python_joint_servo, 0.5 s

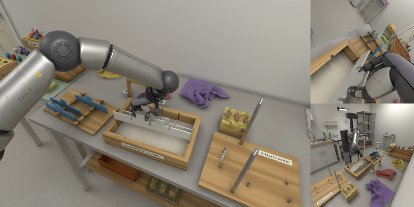R joints 137 44 -68 74 -128 89 28, 258 -544 125, 0 1 -100, 58 81 1, 20, tips 11 17 105, 12 60 105, 5 38 53, -9 36 47. Torso joints 766. Base. Camera -239 -484 651, 71 -17 -68, -25 -97 -2
arm.servo_j([2.385, 0.771, -1.180, 1.286, -2.236, 1.553, 0.488])
arm.gripper.move(0.020)
arm.move_thumb(0.011, 0.017, 0.105)
arm.move_index(0.012, 0.060, 0.105)
arm.move_middle(0.005, 0.038, 0.053)
arm.move_ring(-0.009, 0.036, 0.047)
torso.move(0.766)
base.move(0.000, 0.000, 0.000)

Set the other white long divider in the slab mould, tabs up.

arm.servo_j([2.356, 0.794, -1.149, 1.278, -2.235, 1.523, 0.483])
arm.gripper.move(0.005)
arm.move_thumb(0.012, 0.027, 0.103)
arm.move_index(0.014, 0.049, 0.103)
